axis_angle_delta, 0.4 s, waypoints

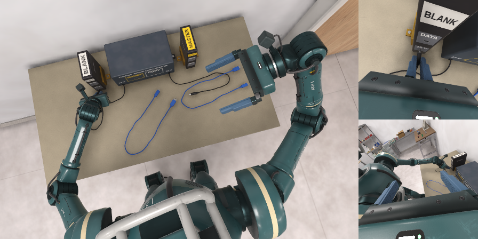R 353 -181 510, -6 93 -36, 98 -2 -20, 110. L 580 235 56, 58 -1 -81, -1 -100 1, 11. Base. Camera 216 -47 1054, 16 -4 -99, -26 -97 -1

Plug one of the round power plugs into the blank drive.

right position: 0.0 0.0 0.0
left position: 1.0 -0.1 0.0; rotation: -0.25 -0.76 -0.60 0.1; gripper: 0.0
base: 0.0 0.0 0.0
